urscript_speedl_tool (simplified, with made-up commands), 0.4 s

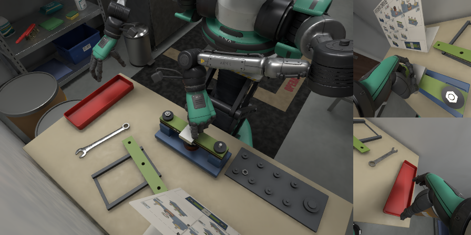R -276 586 669, 1 100 -1, -74 0 -67, 96, tips 15 -12 123, 21 106 124, 4 106 125, -13 107 122, -28 104 102. L 37 586 387, -1 100 1, -24 -1 97, 5, tips 20 -32 106, 22 -59 108, 7 -45 63, -10 -43 56, -22 -42 51. Base. Camera 1542, -2 80 60, 100 3 0

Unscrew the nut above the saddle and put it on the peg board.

right: speedl(in_tool([0.000, 0.000, 0.000, 0.00, 0.00, 0.00]), a=5)
right: rq_move(0)
right: set_thumb([0.000, 0.000, 0.000])
right: set_index([0.000, 0.000, 0.000])
right: set_middle([0.000, 0.000, 0.000])
right: set_ring([0.000, 0.000, 0.000])
right: set_little([0.000, 0.000, 0.000])
left: speedl(in_tool([-0.003, 0.001, 0.000, 0.02, 0.01, -0.81]), a=5)
left: rq_move(255)
left: set_thumb([0.000, 0.000, 0.000])
left: set_index([0.000, 0.000, 0.000])
left: set_middle([0.000, 0.000, 0.000])
left: set_ring([0.000, 0.000, 0.000])
left: set_little([0.000, 0.000, 0.000])
set_base([0.000, 0.000, 0.000])
